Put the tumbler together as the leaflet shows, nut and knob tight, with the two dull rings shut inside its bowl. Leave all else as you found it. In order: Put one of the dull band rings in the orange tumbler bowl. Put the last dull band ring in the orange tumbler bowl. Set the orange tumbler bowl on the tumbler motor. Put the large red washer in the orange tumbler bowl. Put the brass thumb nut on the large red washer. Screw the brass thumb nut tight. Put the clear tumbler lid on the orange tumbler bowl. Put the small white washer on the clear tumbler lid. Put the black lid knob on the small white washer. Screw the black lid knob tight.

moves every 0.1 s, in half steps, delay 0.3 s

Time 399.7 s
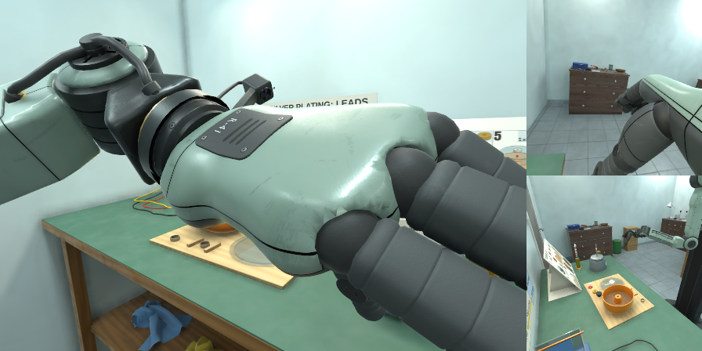C510 R524524280562578494539463416115t519487648i527625649m505626650r484626645e396514276

hold
Rm500498500
Ri497500500m500477498r500488501
Ri495500500m501448482r500451492
Ri493500499m502435455r502430465
Rm502452449r503439437
Rm502479463r504471444
Rm501495485
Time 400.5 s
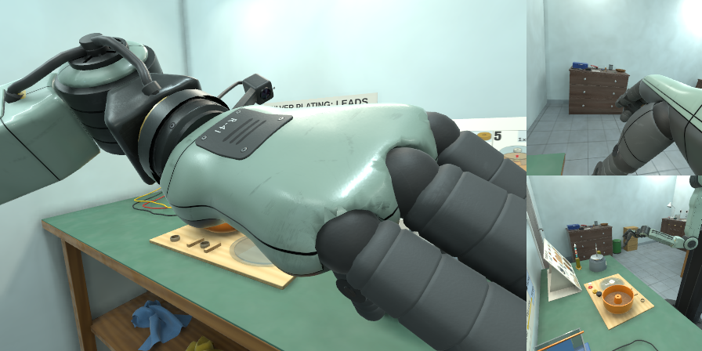C510 R524524280562578494539463416093t519487648i522624649m506574631r483578637e396514276

Rm501498492r500500491
Ri499500500m500500494
R492500517500494502500t500503501i500497500m500500496
R480502542499482506500t500507501i500494500
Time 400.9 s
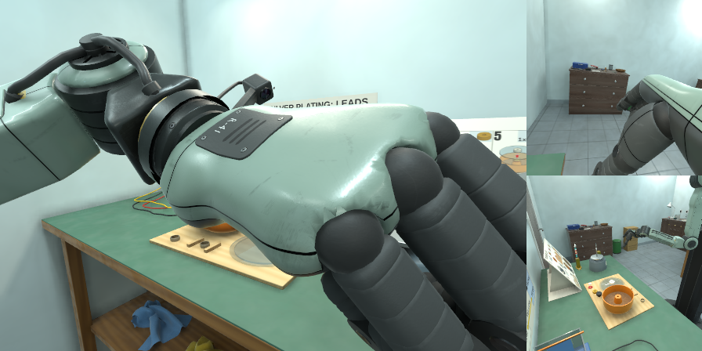C510 R524524280562578494539463416081t520487647i520621650m508553594r487549581e396514276

R467504568496470507500t500510501i500491500
R456504590496462509500t500511501i500491500
R449508601496458509500t500510500i500490500
R450510607496454507500t500511500i500489498
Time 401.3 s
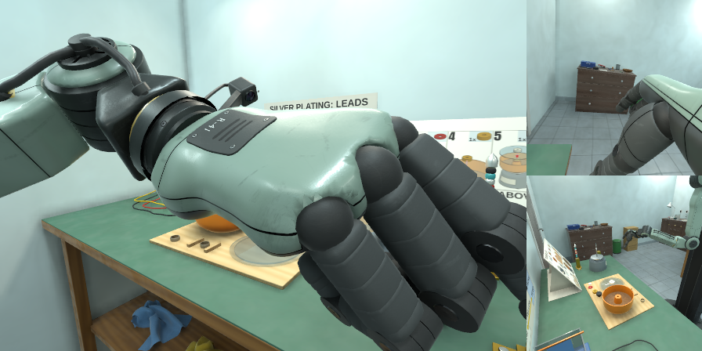C510 R520525289560580500551463422070t520494649i520614650m508553590r487548580e392514274

R449510609497452505500t500510500i500489492
R449510609495454505500t500508497i501490486
R449510611491454504500t500509491i502491483
R449512611487454503500t501510485i502491488
